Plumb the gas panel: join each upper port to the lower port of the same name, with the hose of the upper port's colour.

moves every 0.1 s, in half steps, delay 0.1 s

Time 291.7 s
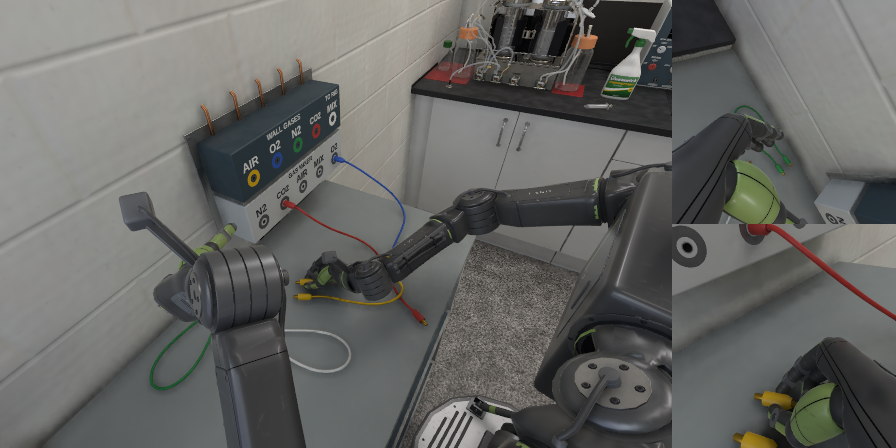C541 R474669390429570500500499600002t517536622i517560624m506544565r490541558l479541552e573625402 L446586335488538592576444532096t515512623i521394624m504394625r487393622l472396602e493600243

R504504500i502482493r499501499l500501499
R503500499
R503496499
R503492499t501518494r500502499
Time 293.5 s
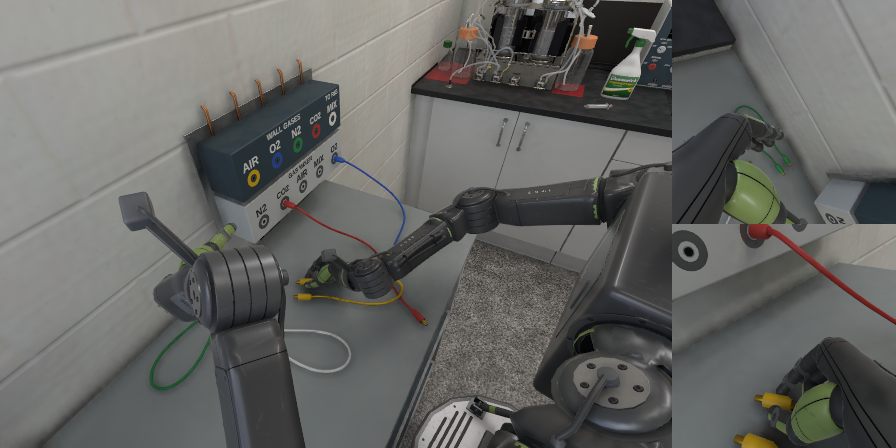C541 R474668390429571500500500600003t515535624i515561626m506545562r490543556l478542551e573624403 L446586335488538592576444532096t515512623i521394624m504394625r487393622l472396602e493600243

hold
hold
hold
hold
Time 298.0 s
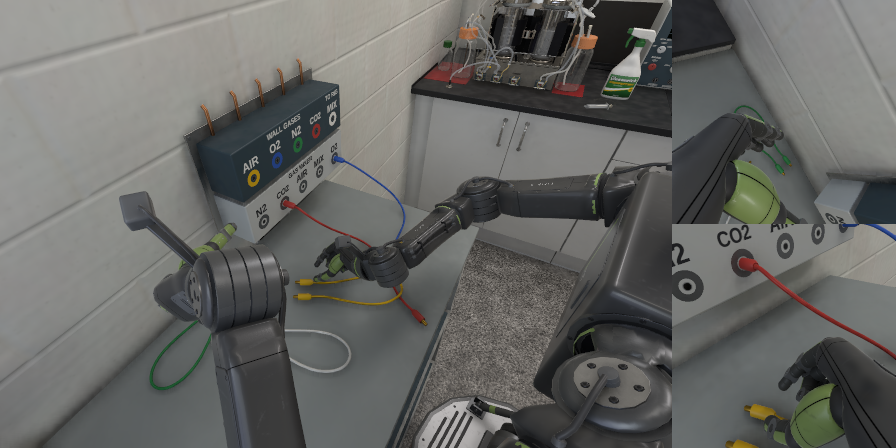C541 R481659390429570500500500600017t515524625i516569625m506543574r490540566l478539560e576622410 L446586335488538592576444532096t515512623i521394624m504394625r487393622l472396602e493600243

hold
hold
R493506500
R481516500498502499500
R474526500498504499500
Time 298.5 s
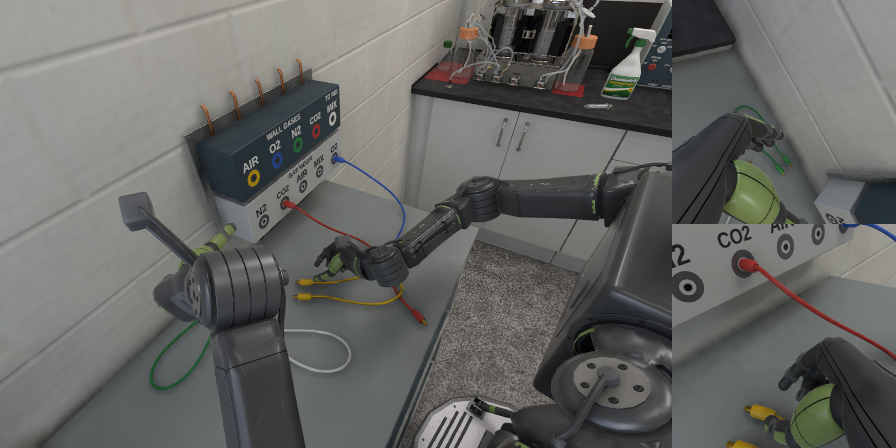C541 R480659391429570500500499600017t515524625i516569625m506543574r490540566l478539560e576622409 L446586335488538592576444533096t515512623i521394624m504394625r487393622l472396602e493600243

R471532500
R481530500500502500500e482504472
R491524499
R499516502
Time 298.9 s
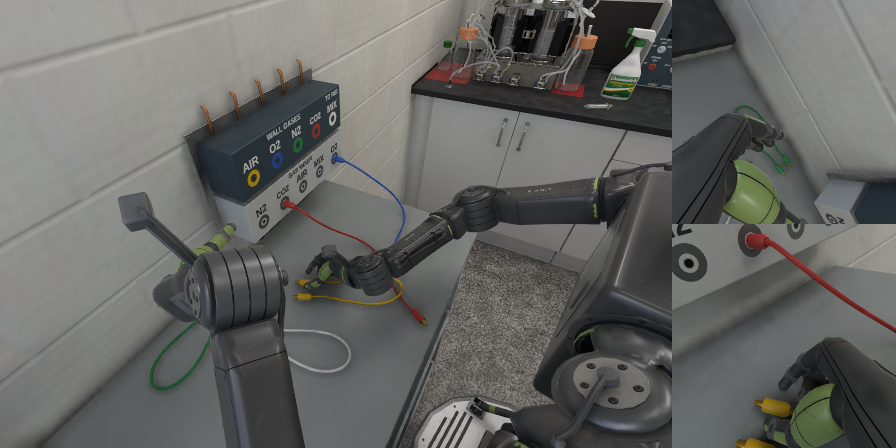C541 R474666390429571501502500600017t515524625i516569625m506543574r490540566l478539560e572624403 L446586335488538592576444533096t515512623i521394624m504394625r487393622l472396602e493600243

R502512501
R502504501
hold
hold
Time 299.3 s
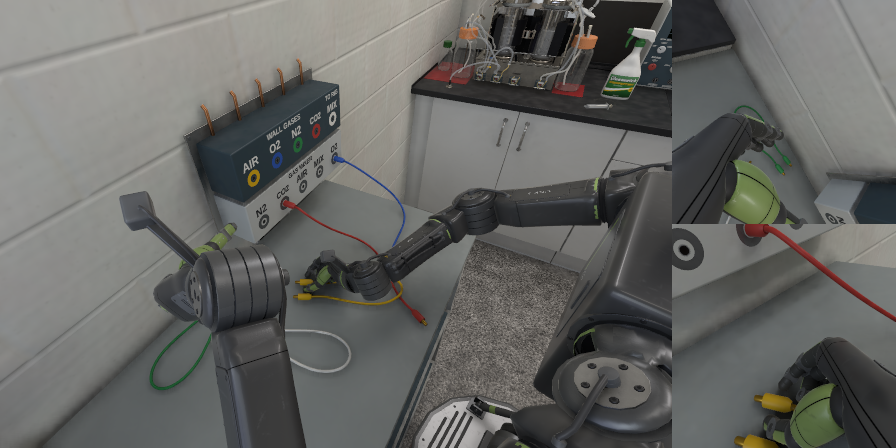C541 R473668390429570501502500600017t516524625i516569625m506543574r490540566l478539560e572624402 L446586335488538592576444532096t515512623i521394624m504394625r487393622l472396602e493600243

R502506501t499505500i499496500
R503508502
R504508500t499505500
Rt499505500i500496500
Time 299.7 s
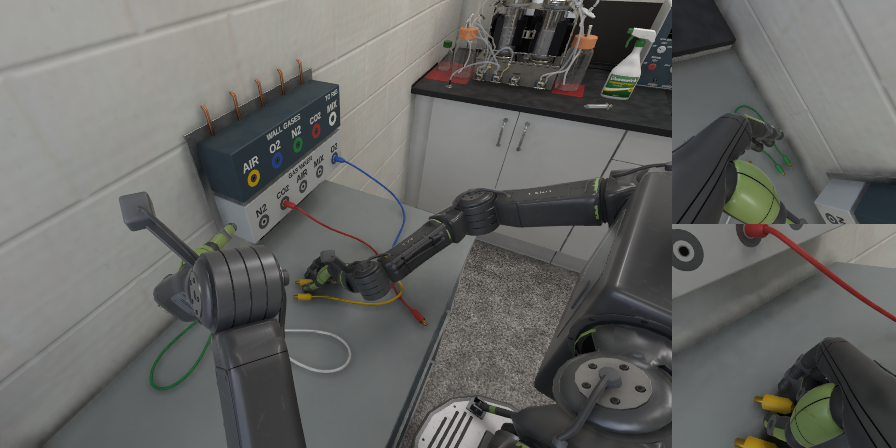C541 R473668391429570502502500600012t516528625i515567625m506543574r490540566l478539560e572624402 L446586335488538592576444532096t515512623i521394624m504394625r487393622l472396602e493600243

Rt499505500i500495500
Rt499505500
Rt498506500i500494500
Rt498506500i500493500
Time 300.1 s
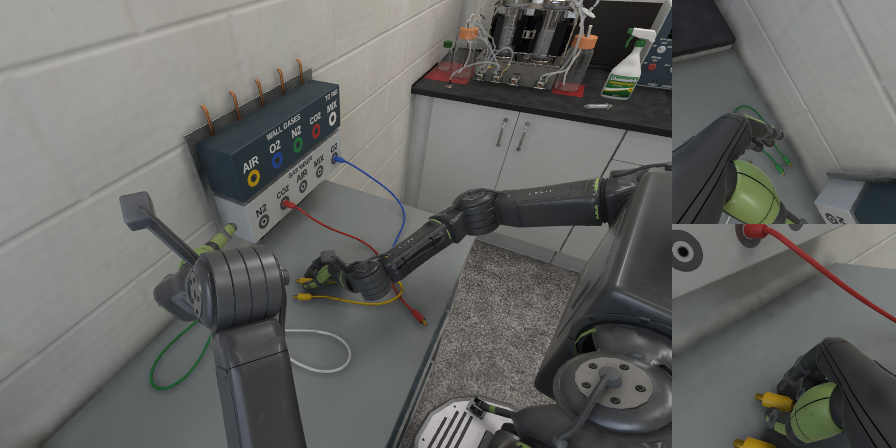C541 R473669391429570502502499600006t517533625i516565626m506543574r490540566l478539560e572625402 L446586335488538592576444532096t515512623i521394624m504394625r487393622l472396602e493600243

Rt498506499i500493499
Rt498506498i500493498
R502504497t500515495i502484495m500500498r500500498l501500498
R504500498t501523491i504476491m500500497r500500497
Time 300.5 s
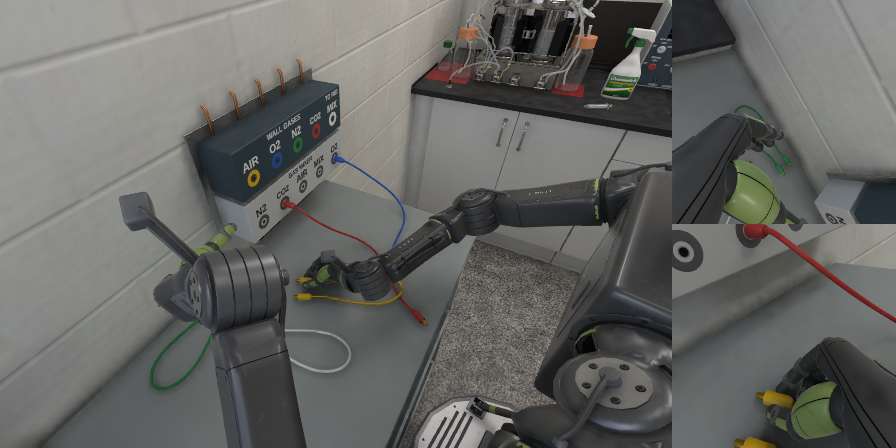C541 R473668391429570502502499600002t517536625i516562626m506543574r490540566l478539560e572625402 L446586335488538592576444532096t515512623i521394624m504394625r487393622l472396602e493600243

R504496498t501525490i504474490m500500497l501500497
R503492499i502474489m500500497r500500497
Rt500518494i499481493m500500497r500500497l501500497
R504494500t501512496i502487496m500500497r500500497
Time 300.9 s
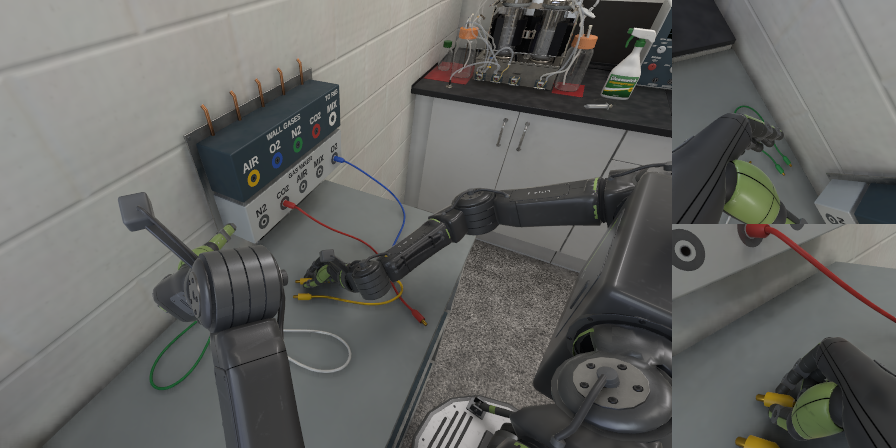C541 R473668390429571501502500600001t515537625i516561626m506543569r490540562l479539556e572624402 L446586335488538592576444532096t515512623i521394624m504394625r487393622l472396602e493600243

Rm500500497r500500497l500500498
Rm500500497r500501497l500500498
Rt502515495i502485495m500500497l500500498
R503492499t502517494i502483494m500500497r500501498l500501498
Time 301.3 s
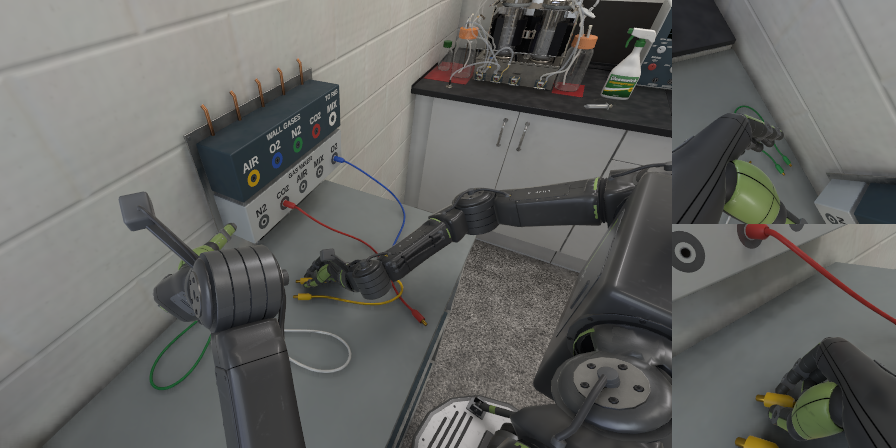C541 R473668390429571501502500600001t515536625i516561626m506543566r490540558l479539553e572624402 L446586335488538592576444532096t515512623i521394624m504394625r487393622l472396602e493600243

R503484499i502482494m500501498
R503472502m500501498r499501499
R503466502t502517494m500501499l500501499
R503470499
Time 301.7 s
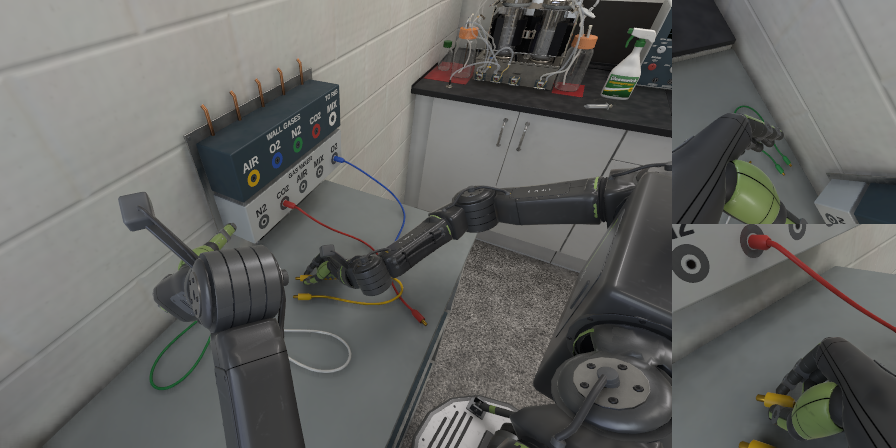C541 R473664391429571501502500600002t515536625i515561626m507544563r490541557l479540552e572623403 L446586335488538592576444532096t515512623i521394624m504394625r487393622l472396602e493600243

R503478499r500501499l500501499e492486502
R503488499
hold
hold
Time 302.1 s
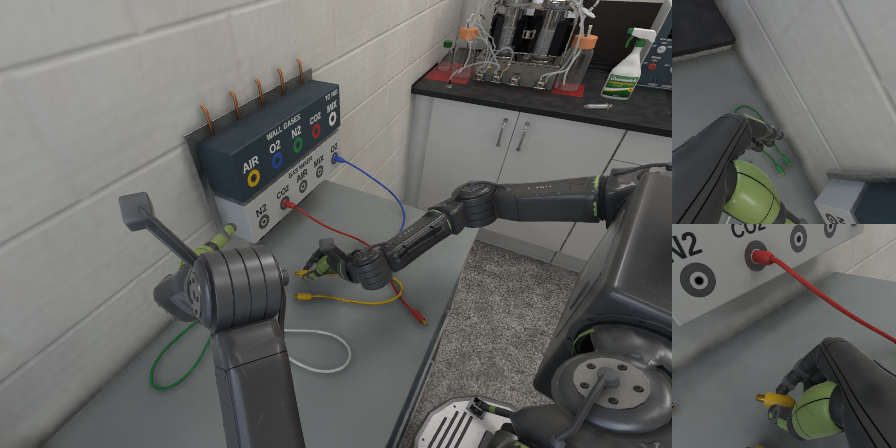C541 R473661391429571501502500600002t515536625i515561626m507545563r490542556l478542551e572621404 L446586335488538592576444532096t515512623i521394624m504394625r487393622l472396602e493600243

R506488499499500502500
R509474494497498505500
R514454490495496511500
R519438489492496516500
R523420486490494520500e516482534
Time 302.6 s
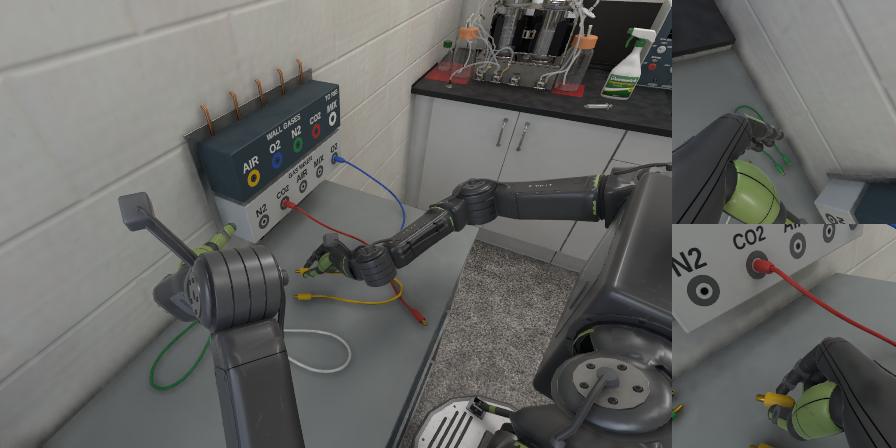C541 R475656389426568499501502600002t515536625i515561626m507545563r490542556l478542551e573620406 L446586335488538592576444532096t515512623i521394624m504394625r487393622l472396602e493600243

R526410486489492521500e518476538
R528404487489492524500t502519493i503481493r500501500e519480534
R528402490488490523500t503522491i504478491e520482532
R527400491488490523500t503520492i504479492e520480532
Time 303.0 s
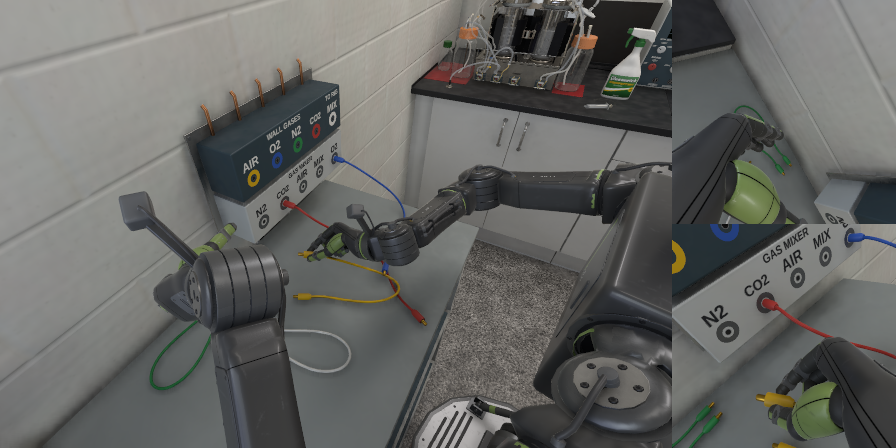C541 R480634385416553489494511599002t514536625i515561626m507545563r490543556l478542551e578616416 L446586335488538592576444532096t515512623i521394624m504394625r487393622l472396602e493600243

R528398494488490523500t503522491i504478491e521480530
R527402496488490523500t503525490i504475490e520482527
R528400497487490525500t504528488i504472487e518480524
R531402501486490522500t505531486i505469485e520496520
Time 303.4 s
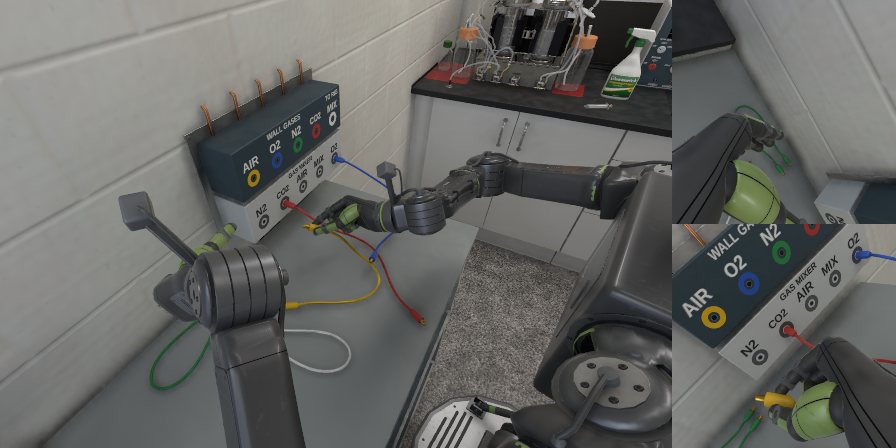C541 R484615384410539479485518597001t514537625i516561626m507545563r490543556l478542551e582612421 L446586335488538592576444532096t515512623i521394624m504394625r487393622l472396602e493600243

R532404506485488519500t506533484i505467483e519522507
R535408520485490516500e518526505
R538412529485490512500t507533484
R538422537485492509500
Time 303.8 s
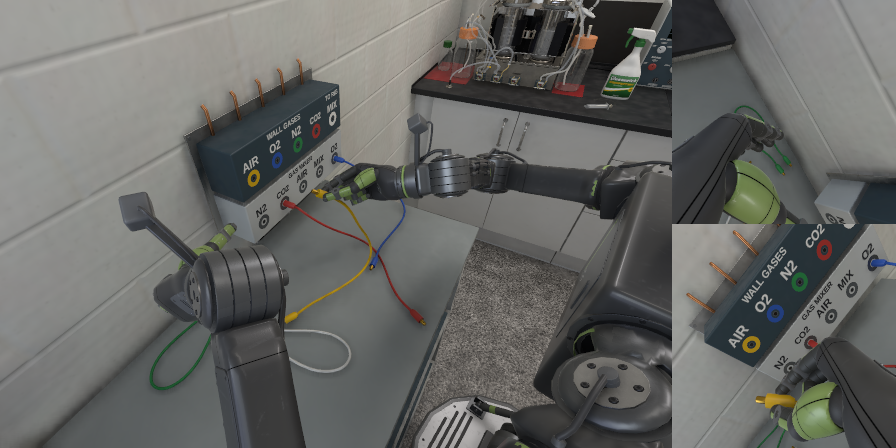C541 R490594385408523469475525593001t513537624i516560626m507545563r490543556l478542551e586614424 L446586335488538592576444532096t515512623i521394624m504394625r487393622l472396602e493600243

R537434543483494504500
R531464551484498495500
R526494560489504488500t507530486i506470486e531484525
R516528567489512481500t506523491i504478491m500501499r500500499
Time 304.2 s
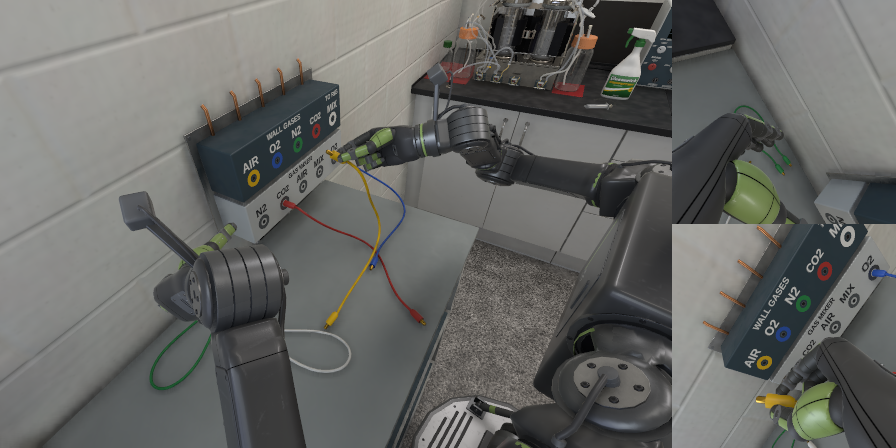C541 R498581396409518463471537588001t513537624i515560626m507545563r490543556l478542551e594610431 L446586335488538592576444532096t515512623i521394624m504394625r487393622l472396602e493600243

R509550570489516476500t506517494i503483494
R501566569491518473500
R495572566491520473500
R488578559487522475500t503517494e500512496
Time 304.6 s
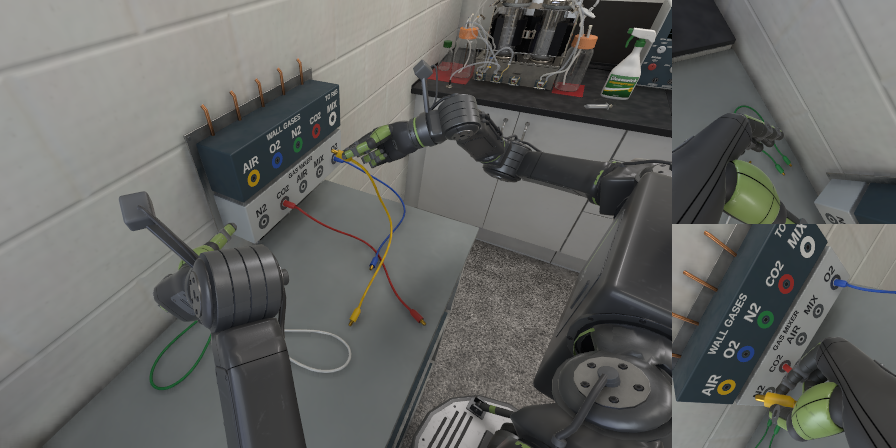C541 R499593411409532472489547588002t515536625i516561626m507546562r490543555l478542551e597612432 L446586335488538592576444532096t515512623i521394624m504394625r487393622l472396602e493600243

R483580553487524480500t503519493i503481493e494512491
R479580548489524481500t502517494i502483494e484512487
R479578544487526480500t503521492i503480492m500499501
R482570539487526480500t503519493i503481493
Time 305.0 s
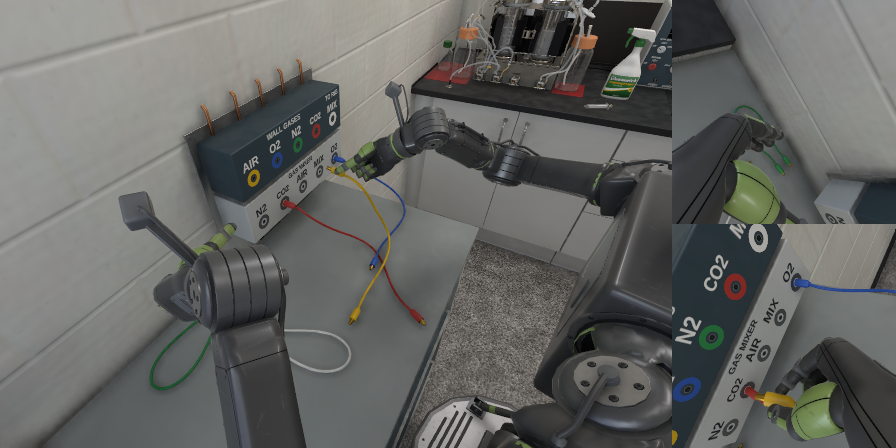C541 R495609422411542482509554584002t515536625i516561626m507546562r490543555l478542551e596614431 L446586335488538592576444533096t515512623i521394624m504394625r487393622l472396602e493600242

R482560531489526481500
R481552526489526484500t503517494i503483494
R479544525491524485500t503520492i503480492
R474536526493520486500t503519493i503481493m500500499
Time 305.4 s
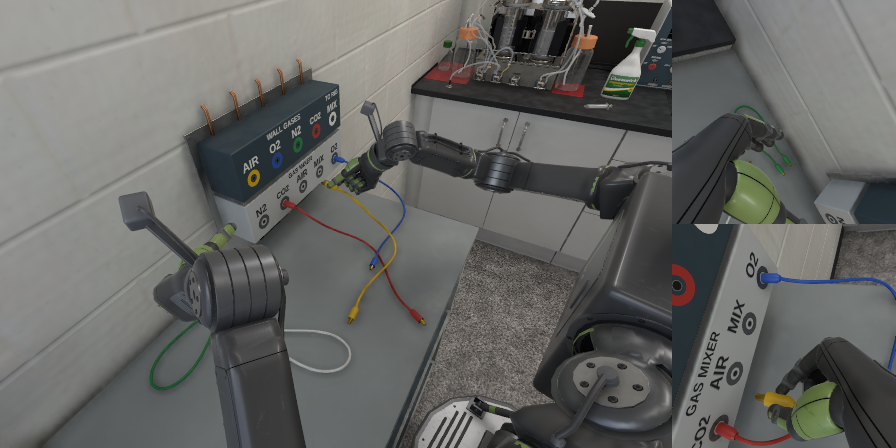C541 R490625430416555496535559573002t515536625i516561626m507545563r490543555l478542551e587615424 L446586335488538592576444533096t515512623i521394624m504394625r487393622l472396602e493600243

R465530528495514490500t503517494i503483494
R464520527498508496500t503520493i503480493
R469510523t504523491i504476491e475482484
R479504515500500500500t504527489i505473489m500500501e480480490
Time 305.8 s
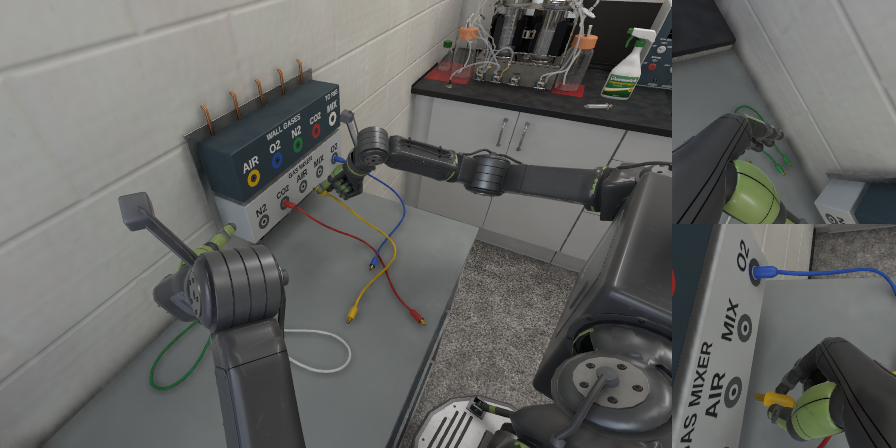C541 R482632436420560502545558567001t515537625i515561626m507545562r490543555l478542551e580612420 L446586335488538592576444533096t515512623i521394624m504394625r487393622l472396602e493600243

R490500508t504529487i503470486
R498498503t506527488i500472486
Rt507519493i501480492m500501499l500501500
Rt507516495i501483494
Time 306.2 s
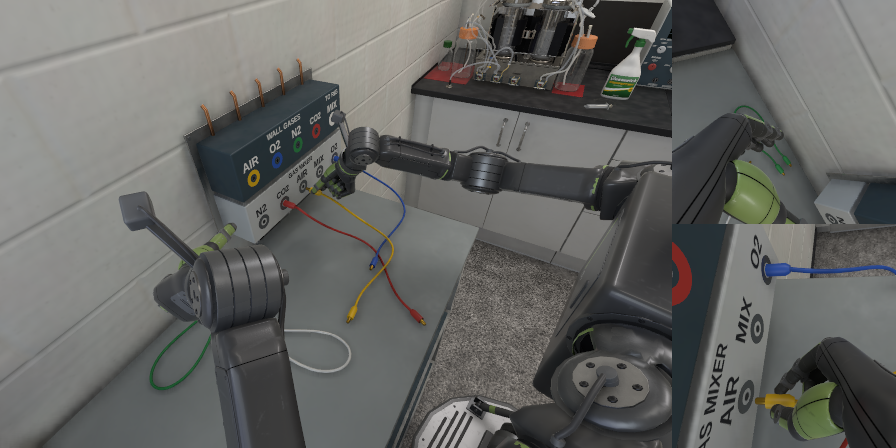C541 R480632438420560501545558567000t513537624i517561626m507545563r490543555l478542551e579611419 L446586335488538592576444532096t515512623i521394624m504394625r487393622l472396602e493600242

Ri503483494
hold
hold
R502496501498496499500
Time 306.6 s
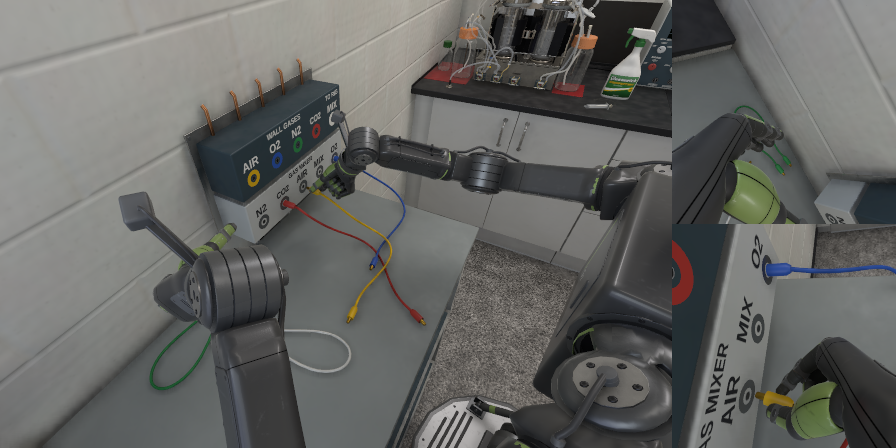C541 R479632438420560501545558568002t517536625i515561626m507546562r490543555l478542550e579611419 L446586335488538592576444533096t515512623i521394624m504394625r487393622l472396602e493600242

R500496504498492499500t501516494i502484494m500499501
R497494508500488500500
R496494507500488500500i503485495
R493494507500492500500t502515495
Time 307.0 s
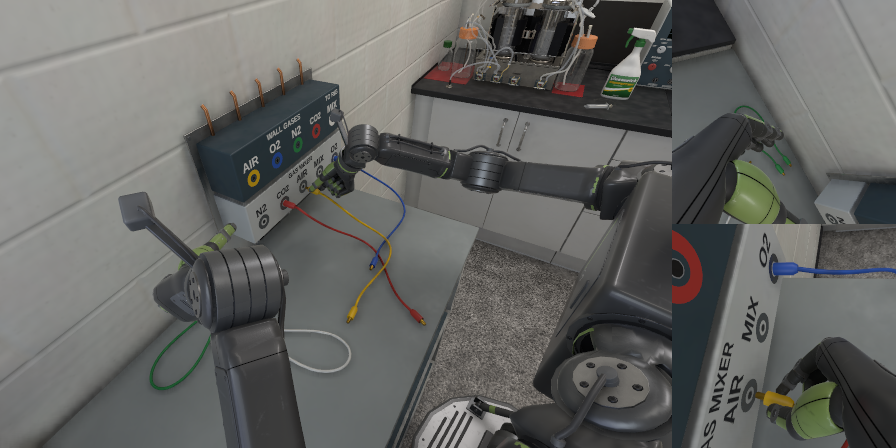C541 R479632438421561496541558570002t516536625i515561626m507545563r490543555l478542550e579610419 L446586335488538592576444533096t515512623i521394624m504394625r487393622l472396602e493600242

R494496506
R495496504t501515495
R496496502
hold
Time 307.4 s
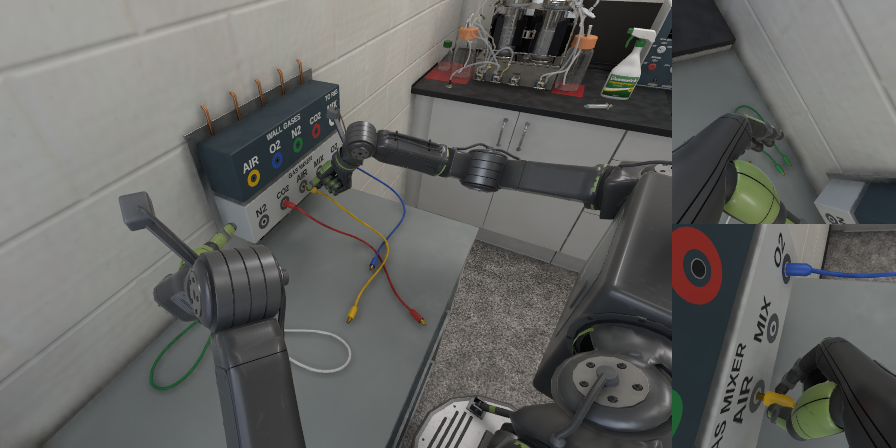C541 R477632439421561494539558571002t516537625i516561626m507545563r490543555l478542550e578609419 L446586335488538592576444532096t515512623i521394624m504394625r487393622l472396602e493600242

Rt503517494i502482493
Rt503520493i503479492
Rt503522492i503477491
Rt504525490i504474490
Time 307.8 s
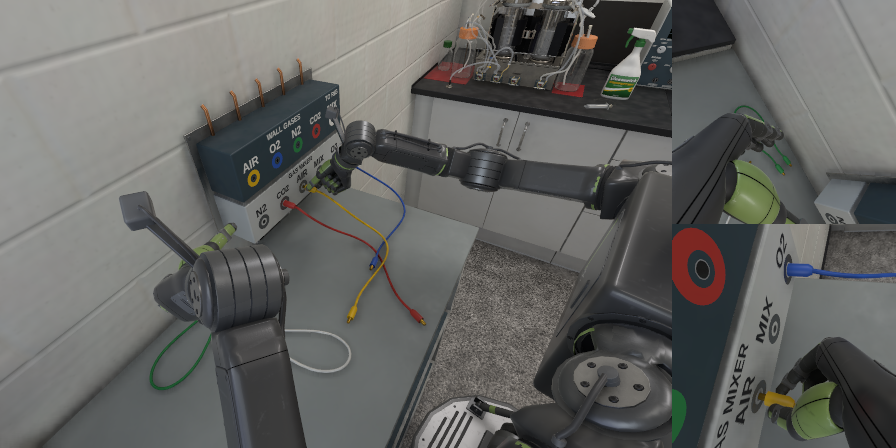C541 R477631439421561494540558571001t515537625i516561626m507545563r490543555l478542550e577608418 L446586335488538592576444533096t515512623i521394624m504394625r487393622l472396602e493600243

Rt504527488i505472488
Rt504528488i506471487
Rt504527488i504470486
R499498502
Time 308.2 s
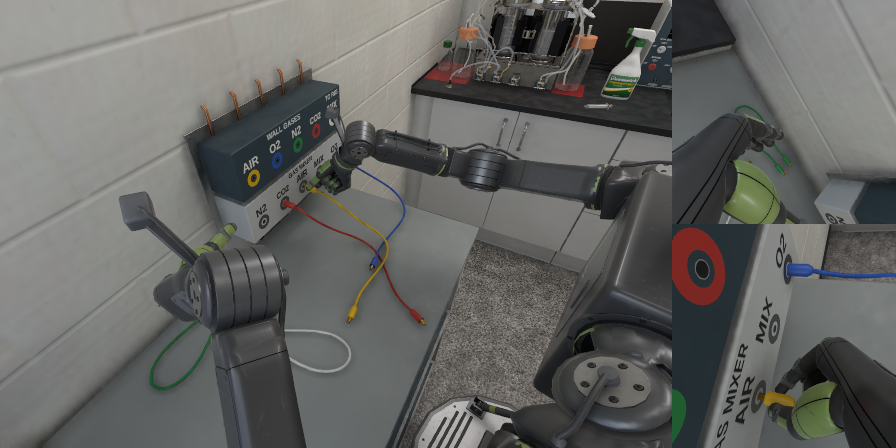C541 R477631440421561494540558571000t515538624i516562626m507545563r490543555l478542550e577608418 L446586335488538592576444532096t515512623i521394624m504394625r487393622l472396602e493600243

R496498502
R494496501
R493496500
R492496502
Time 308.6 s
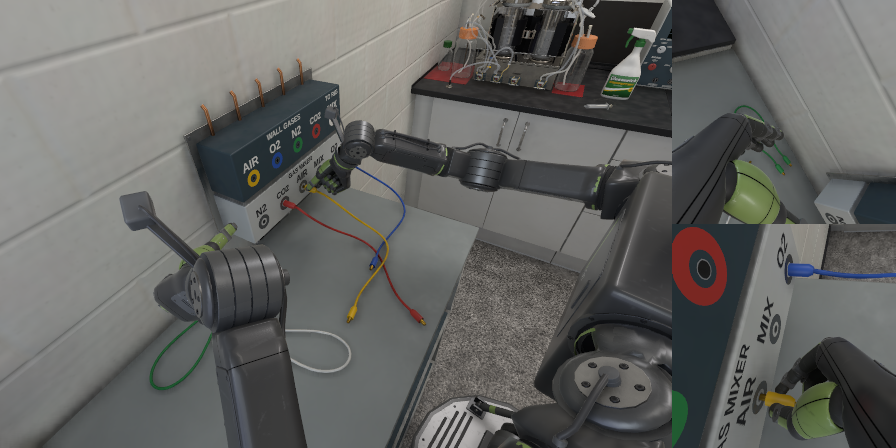C541 R476632440421561494540558571000t514538624i517561626m507545563r490543555l478542550e577608418 L446586335488538592576444532096t515512623i521394624m504394625r487393622l472396602e493600243

hold
hold
hold
R500496500499500502500t503514495i502484495
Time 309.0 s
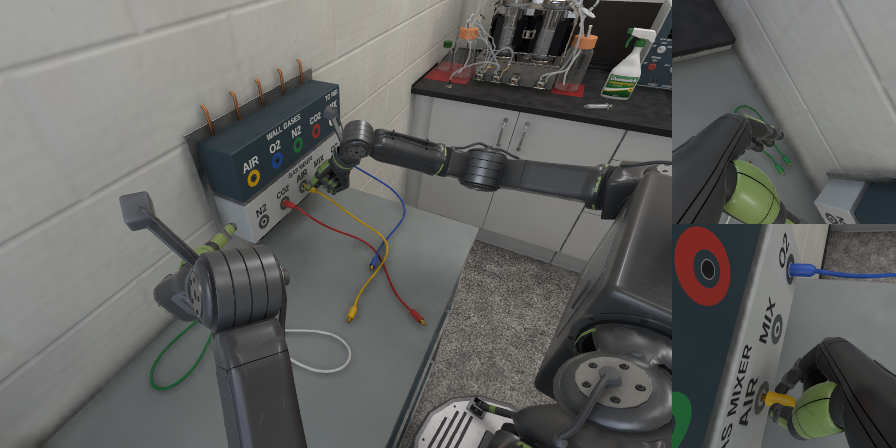C541 R476632440421561494540558571000t514538624i516561626m507545563r490543555l478542550e576607417 L446586335488538592576444532096t515512623i521394624m504394625r487393622l472396602e493600243

R503498499t501500500i500499500
R503498499500500500500t500498500i500502500
R503498499t500496500i500504500
Rt500491500i499507499m500500502r500499502l500499502
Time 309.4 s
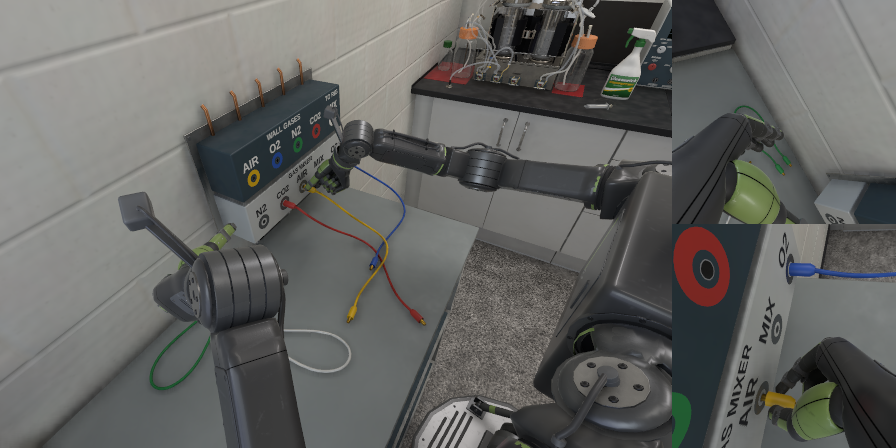C541 R476632440421561494540558570005t514535625i516565627m507545563r490543555l478542550e576607418 L446586335488538592576444533096t515512623i521394624m504394625r487393622l472396602e493600243

Rt501491500m500499506r500498506
R507500500501502506500t501494500i499501499r500499504l500498503
R508502498503502509500t501499500i500497500m500500506r500497504l501498505
R511504498508502517500i500497500m500500506r500499505l501499503
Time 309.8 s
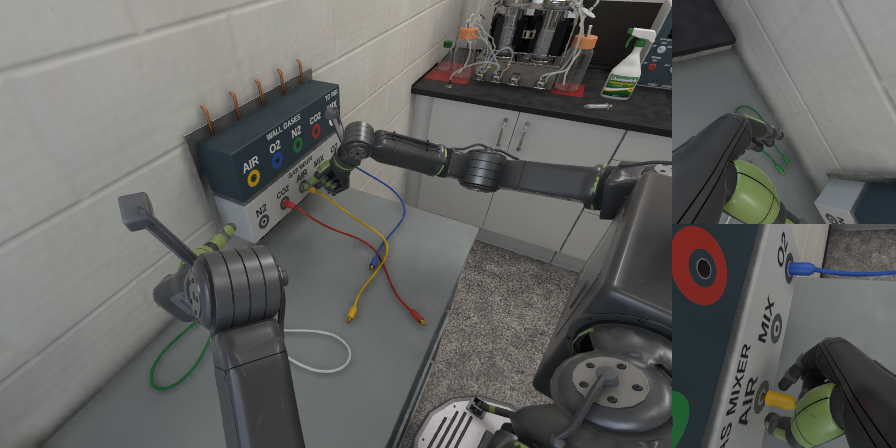C541 R476632440420559495539559571014t515527625i515569626m507544568r490541560l478541553e577608418 L446586335488538592576444532096t515512623i521394624m504394625r487393622l472396602e493600242

R514504497511504524500
R515508495511506526500r500501503l500500502
R513508494513506528500r500500502
R513508494513504528500
